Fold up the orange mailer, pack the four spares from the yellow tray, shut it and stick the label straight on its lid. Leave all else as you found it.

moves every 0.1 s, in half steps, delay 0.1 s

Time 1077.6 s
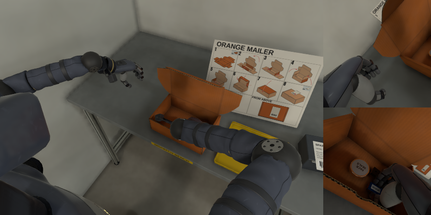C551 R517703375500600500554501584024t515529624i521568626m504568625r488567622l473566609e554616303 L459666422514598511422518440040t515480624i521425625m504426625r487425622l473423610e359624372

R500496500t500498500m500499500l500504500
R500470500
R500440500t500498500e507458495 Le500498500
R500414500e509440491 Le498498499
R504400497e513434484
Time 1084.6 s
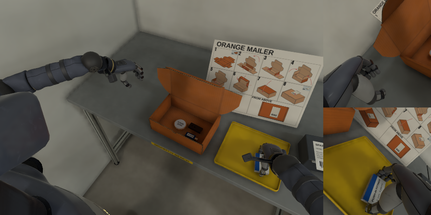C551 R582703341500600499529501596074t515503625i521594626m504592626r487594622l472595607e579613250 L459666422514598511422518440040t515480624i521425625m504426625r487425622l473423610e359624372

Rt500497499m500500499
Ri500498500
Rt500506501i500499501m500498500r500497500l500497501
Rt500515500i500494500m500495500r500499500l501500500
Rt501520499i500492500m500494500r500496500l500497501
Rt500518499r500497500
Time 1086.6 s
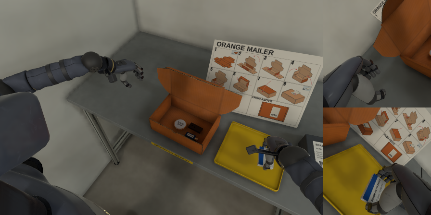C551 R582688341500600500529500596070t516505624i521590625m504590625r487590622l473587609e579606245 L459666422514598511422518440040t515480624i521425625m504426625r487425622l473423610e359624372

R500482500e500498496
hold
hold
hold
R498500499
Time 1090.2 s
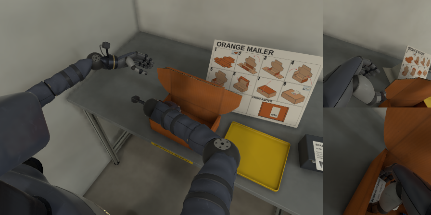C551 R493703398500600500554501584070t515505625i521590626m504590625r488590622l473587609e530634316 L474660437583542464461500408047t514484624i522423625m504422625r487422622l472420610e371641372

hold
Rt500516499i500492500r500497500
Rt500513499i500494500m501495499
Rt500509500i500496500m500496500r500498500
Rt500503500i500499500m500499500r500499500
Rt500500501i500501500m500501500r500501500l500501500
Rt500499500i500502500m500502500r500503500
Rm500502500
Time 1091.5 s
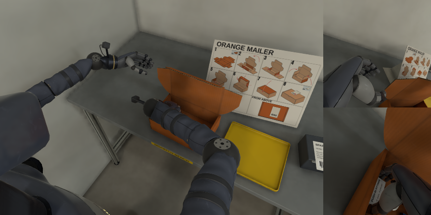C551 R493703398500600500554501584080t515500624i521595626m504595625r487595622l473591609e530634316 L474660437583542464461500408047t514484624i522423625m504422625r487422622l472420610e371641372

R501494498t500498500m500501500r500501500
R501466498t500499500i500501500
R500432500
R503406499
R507398495l500501500e524446502
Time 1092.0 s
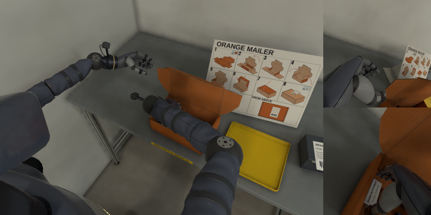C551 R493696398499600500554500584084t515497624i521596626m504596625r487597622l473597606e532631316 L474660437583542464461500408047t515484624i522423625m504422625r487422622l472420610e371641372

R528408481502500501500e546448487
R552426464504498502500e567460469 L500500500
R575454450504498505500e586476447
R587478441505498507500
R593492439505498507500
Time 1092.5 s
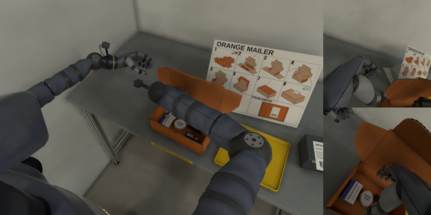C551 R503675391498600503553499585084t515497624i521596626m504596625r487597622l473596606e546620310 L473660437584542464461500408047t514484624i522423625m504422625r487422622l472420610e371641372

R591496438505498507500
R591494438505498507500e577494406
R591492438505498507500
R591490438509496509500
R593488439511496513500
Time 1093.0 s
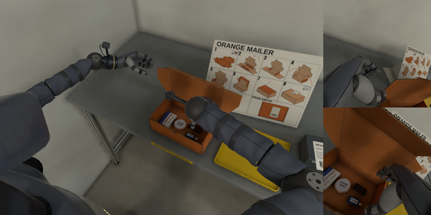C551 R527672375492599508552497585084t515497624i521596626m504596625r487597622l473596606e568619285 L473660437583542464461500408047t514484624i522423625m504422625r487422622l472420610e371641372

R595484440514494519500e547494369
R594480445517494523500t500501500i500501500r500499500l499500500e537488367
R589480455520494527500t500506501i500498500m500498500e523488385
R580482471519494531500t500504500m500496500r500497500l500498501
R569484495518498533500i500496500r500496500
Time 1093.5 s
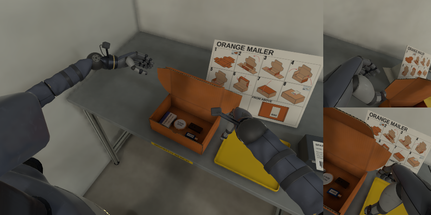C551 R550668360474594521548494587082t515499624i521596626m504596625r487596622l473595607e578618252 L474660437583542464461500408047t515484624i522423625m504422625r487422622l472420610e371641372

R559486514518500533500t500502500i500499500m500499500r500494500l500497501
R548488529518502533500t500509500i500496500m500498500r500495500l500497501
R543490538517504535500t500504500i500496500m500495500r500495500l500497501
R538492544515504535500t500503500r500495500l500496501
R536492547515504535500t500503500i500493500m500495500r500495500l500493501
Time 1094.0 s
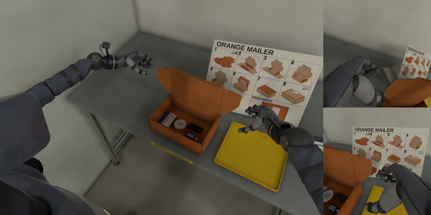C551 R565663366445575537551494586068t515507625i521590626m504590625r487589622l473591609e578622248 L474660437583542464461500408047t514484624i522423625m504422625r487422622l472420610e371641372

R536494547516504534500i500496500m500495500r500495500
R534494546516504534500t500507500i500493500m500491500r500495500l500495500
R534492546515504535500t500503500m500495500r500495500l500496500
R530494544514504533500t500503500i500496500m500495500r500495500l500496500
R519496528509504521500t500503500i500495500m500496500
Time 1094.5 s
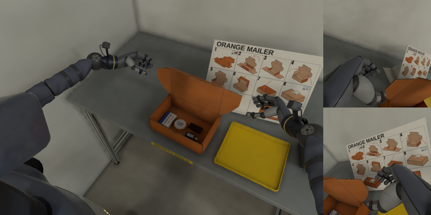C551 R573661377428551547554499584054t515512625i521582626m504581625r488581622l473582609e575633257 L474660437583542464461500408047t515484624i522423625m504422625r487422622l472420610e371641372

R506498510
Ri500499500m500499500
Rt500508499i500496500m500498500
Rt500502500i500498500m500499500
Ri500499500m499500500
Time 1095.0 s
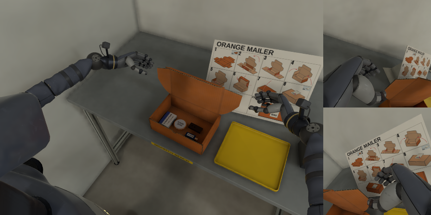C551 R576660381424542550555501583046t515516625i521578626m504577625r488578622l473580609e573636261 L474660437583542464461500408047t514484624i522423625m504422625r487422622l472420610e371641372

R481500506t500497500m500501500 L517500489
R445500513e502492496 L551500469
R425500516e504488497 L570498456
R432498515500502500500 L563498460
R453498511 L542500473
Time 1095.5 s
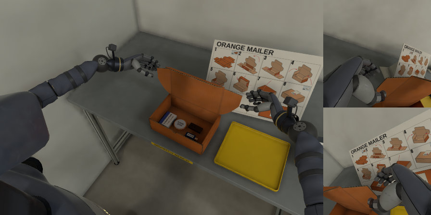C551 R566660383424542550555500583046t515516624i521577626m504577625r488578622l473580609e573635261 L482660432583542464461500408047t515484624i522423625m504422625r487422622l472420610e373640373

L518500487500502500500
hold
hold
Rt500502500i500498500r500496500l500496500 Lt501498500i499501500m500501500r500502500l500502500
Rt500508499i500495499m500498499 Lt501492500i499504500m500502500
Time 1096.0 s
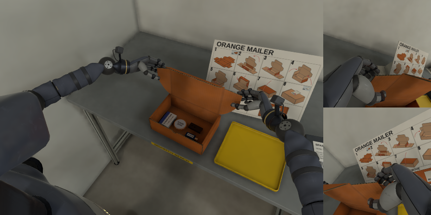C551 R560660385425542551556501583046t515516624i521577626m504577625r488578622l473580609e574634261 L488660428583542463460500408047t515484624i522423625m504422625r487422622l472420610e375640374

Rt500502500i500498500m500499500 Lt501497500i500501500m500501500
Rt500507499i500496499m500497500 Lt501492499i500504499m500503499
Rt500499500i501500500 Lt500503500i500499500m500501500
R498500499t500503500i500498500m500499500
Rt500507499i500496500m500499500r500496500l500496500 Lt499502501i500499501r500503500l500503500
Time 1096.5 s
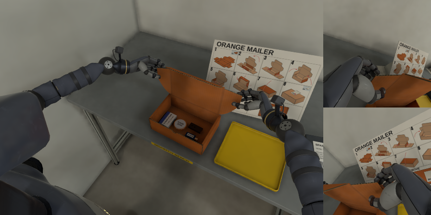C551 R561660385425542551556501583036t515523624i521572625m504575625r488574622l473576609e574634261 L488660428583542464460500408037t516477623i521426625m504425625r487424622l472422610e375640374

Rt500502500i500497500m500496500 Lt500494500i500503500m500501500
Lt500498500i500501500
Rt500499501m499500500 Lt500492499i500504500m500504500
Rt501507499i500496499m500500499 Lt500502500i500501500m500502500
Rt500501500i500499500m500499500
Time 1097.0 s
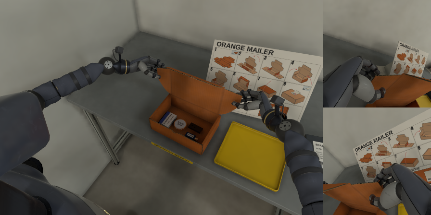C551 R560660385425542551556501583031t515525624i521569625m504572625r488570622l473572609e574634261 L488660428583542464460500408033t515475624i521428625m504427625r487427622l472425610e375640374

Rt500504499i500497500m500497500r500496500l499496500 Lt500501500i500501500r500503500l500503500
Rt499499501m500497501 Lt500494500i500503500m500502500
Rm500496501l500497500 Lt500499500i500501500m500501500
Ri499500500m500500501 Lt500493499i500504499m500503499
Rt501508498i500496499m500498499 Lt500503500i501500500m500502500
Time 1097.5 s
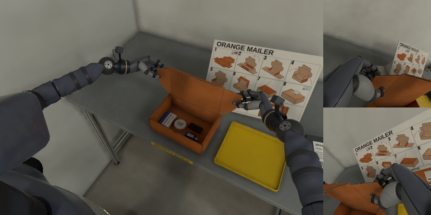C551 R560660385425542551556501583024t515528624i521566625m504569625r488567622l472568609e574634261 L488660428583542464460500408030t515474624i521430625m504428625r487429622l473427610e375640374

Rt500502499i500500501m500498499
Rt501506499i500498500m500497499r500496500l500496500 Lt500502501i500499501m500499501r500502500l500502500
Rt500499502i500498501m500496501 Lt500494500i499502500m500500499
Rt500500501m500496500 Lt500499500i499501500m500501500
R500500500t499500500i500498500m500499500 Lt500493498i500505499m500504499
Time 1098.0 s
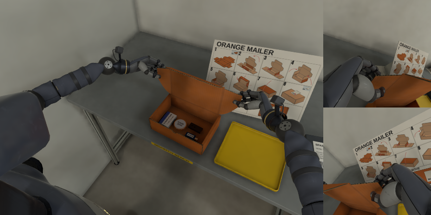C551 R560660385425542551556501583017t516533623i521564625m504565625r488564622l473565609e574634261 L488660428583542464460500408029t515474624i521431625m504429625r487431622l473429610e375640374

Rt500509497i500494498m500497499 Lt499500500i500501500m500499501
Rt500499500i500499500m500499500 Lt500494499i500503499m500499500
Rt500500501i500497500m500497500r500496500l500496500 Lt500502501i500501500m500502500r500503500l500503500
Rt500495502i500502501m500501501 Lt500501500m500502500
Rt500504499i500498499m500499500 Lt501496499i500503500m500503500
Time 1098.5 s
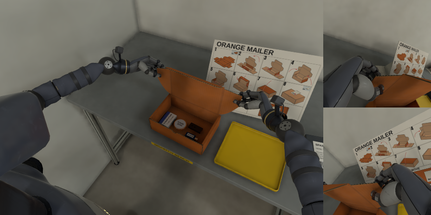C551 R560660385425542551556501583012t515534624i521560625m504562625r488562622l473564609e574634261 L488660428583542464460500408021t515469623i521434625m504431625r487432622l473430610e375640374

Rt501511497i500495498m500497499 Lt500502500i500498500m500499500
Rt502517494i500492497m500495498 Lt500495500i500501500m500501500
Lt499503501i500499500m500502500
Rr500497499l500497500 Lt500498500i500502500m500502500
Rt501508497i499495499 Lt500504501i500500501m500502500
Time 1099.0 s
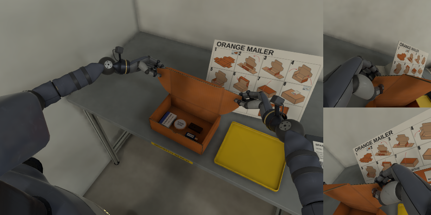C551 R560660385425543551556501583000t516542622i521555623m504558624r488561622l473560609e574634261 L488660428583542464460500408019t515468624i521435625m504434625r487434622l473432610e375640374

Rr500496499l500497500 Lt500500501i500502501m500503501r500503500l500503500
Rm500498499 Lt500499500i500499500m500501500
Rt501509497i500495498m500497499l500498500 Lt501491498i500504499m500502499
Lt500499500i500502500m500502500
Rm500498500 Lt500499500i500503500m500504500r500503500l500503500
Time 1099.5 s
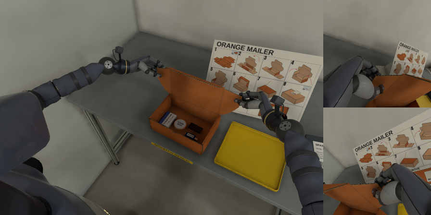C551 R560660385425542551556500583000t515541622i520555624m504558624r487560622l473557609e574634261 L488660428583542464460500408016t515467624i521436625m504436625r487437622l473435610e375640374

Li500499500m500500501
Rt501510496 Lt500493498i500503499m500502499
Ri500495498m500498499 Lt500499500i500501500m500501500
Lt500494498i500504499m500503499
Lt501490497i500506498m500504499
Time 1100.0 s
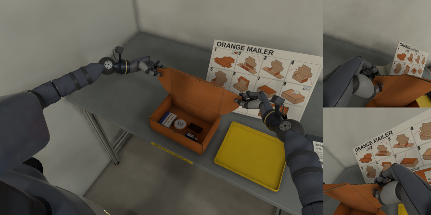C551 R560660385425542551556500583000t515541622i521555624m504557624r487559622l473556609e574634261 L488660428583542464460500408008t515463623i521440625m504439625r487440622l473438610e375640374

Lt500501501i500501500m500503500r500502500l500503500
Ri499494498 Li500498501m500499501
Rr501497499 Lt500499500i500501500m500500499r500504500l500504500
Lt501488496i500506499m500503499r500501500l500501500
Lt501486495i500508498m500505499
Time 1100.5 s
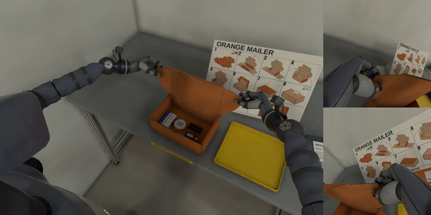C551 R560660385425542551556500583000t515542622i521555624m504557624r487559622l473556609e574634261 L488660428583542464460500408006t515462624i521441625m504441625r487442622l473441610e375640374

Lr501504499l500503500
Lm500504499r501504498l500504500
Lt501489496i499506498
Lr500503499l500502499
Re496512500 Lm501504499r500502499
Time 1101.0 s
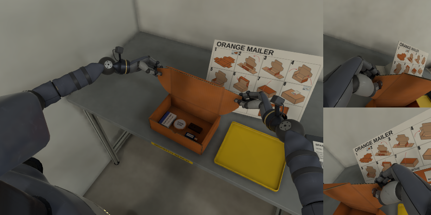C551 R560660385425542551556501583000t515542622i520555624m504557624r488559622l473556609e574634261 L488660428583542464460500408000t515458623i521445624m504444625r488443622l473445610e375640374

Re493522501 Li500506498l500501500
Re488532500 Lt502488495m501504498
Re487534502
Re486534501
R500500500500504500500e488528498
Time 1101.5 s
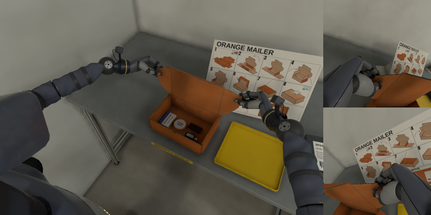C551 R560660385425542551556501583000t515542622i520555624m504557624r488559622l473556609e571640261 L488660428583542464460500408000t516458623i521445624m505444625r487443622l473446609e375640374

R497500494500518500500e504502480
R493500487498528499500 L500500500500496500500
R492500482500530500500e518476464 L499500497502488501500
R490500485500526500500 L498500495501478503500
R491500488502524501500 L495502493499476502500
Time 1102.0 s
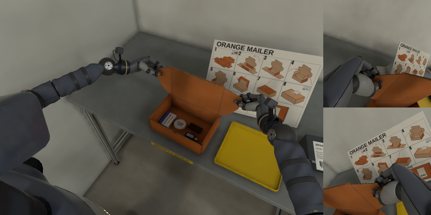C551 R560660383434543562569500573000t515542622i520555624m504557624r488559622l473556609e573639256 L488660428584542467463500407000t516458623i521445625m505444625r487443621l473446609e374639374

R492500493500520500500e487532486 L496502491498480499500
R494500494500518500500t502510497e487532491 L498502492498484499500e489492496
R494500494500518500500r500497499e483534493 L500502491498486499500
R493500492500518500500 L499500493500482500500t501489496m500505498r500502499
R490500490500524500500 L500502488500476500500
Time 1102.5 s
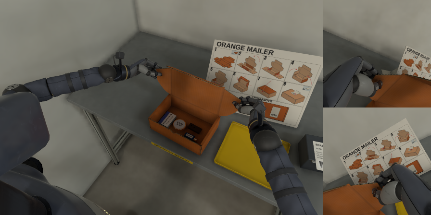C551 R558660381447543573581500559000t515542622i520555624m504557624r488559622l473556609e570647252 L487660427589542482480500402000t516458622i521445625m505444625r487442622l473446609e369634374

R486502488500532500500i500493497m501497499l500499500 L497502485500468500500
R481502485499536502500 L495502479498464499500
R475502484499538502500 L495502472498462499500
R466502483500538500500 L500502463497462501500e525562471
R456502485500536500500e447552530 L505502455497462501500e535556474
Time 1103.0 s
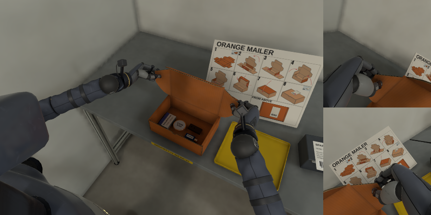C551 R555660378469543585594500534000t516542623i521555624m505557624r488559622l473555609e560661252 L486659423590542507507501400000t515458623i521445625m504443625r487440622l473446609e370653365

R450502491500536500500e443546542 L514502450500464500500e550556475
R447502496499536502500e436544554 L523502451500464500500e566556475
R451504503499536502500t501509496i499491497r500499500e434540562 L526502457498464499500i499508497m500506497r500501500e578552479
R456504510500536500500e434530566 L528504465498464499500e584544480
R459504516500534500500 L533504470498464499500r500501500e590536481
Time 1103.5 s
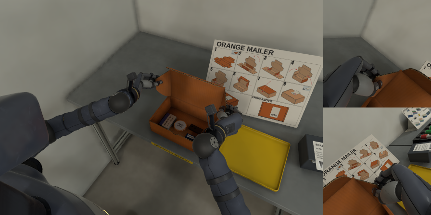C551 R545659375499542591600500501000t516542623i521556624m505556624r488556621l473555609e545673263 L487659413583542537540501408000t516457623i521444625m504444624r487444621l473446609e383666359

R462504520497532501500m500499500r500499500 L533504473497466501500
R472504517497522501500 L526504482499478502500
R485504510
Lt500487495m500503499r500501500
hold
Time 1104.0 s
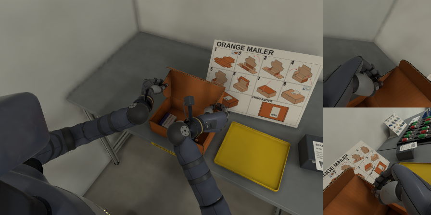C551 R539659378521542588597500477000t516541623i520556624m505556624r488556621l473555609e533677276 L492659409572541556561501421000t516459623i520444625m504445624r487445621l473446609e400672355

R495504502 L505504496
R486510492t500511496i500490497r500499500 L498510483497500501500
R475518479498496499500 L489516466
R471526470 L484524459
R473530467t499511495m500498499r500499500 L481530460
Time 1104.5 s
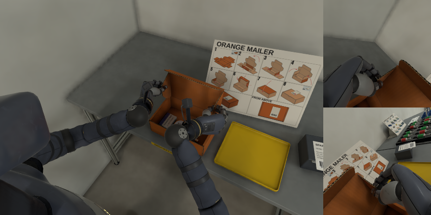C551 R537660375521542589597500477000t516541623i520556625m505556624r488555621l473555609e532678274 L491660406572541556561500421000t516458623i520443625m504445624r487445621l473446609e399673353

R476536469e499512465 L481536464e469512481
R479540472 L482540467e468510483
R482544474 L483546472e470510479
R484546475i500491496r500499499 L484548475e471512477
R488542480 L486546481e474508481
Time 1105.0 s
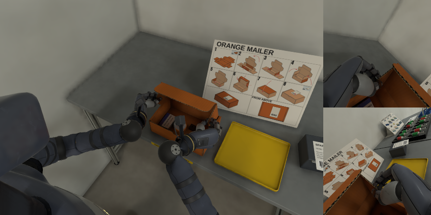C551 R532668366521541589597500478000t515540623i520556625m505554623r488554621l473555609e531682265 L485668397572541556561500421000t516458623i520443625m504445624r487445621l473446609e391677348

R492538486t501510497i500493497r500499500 L489540487
R495524493t500504499i500497500r500500501 L493528492
R496512500t500499500i499501501m500501500r500502501l500501500
Rt500497500i499503500m500502500r500504500l500503500 L500510500
Rm500503500
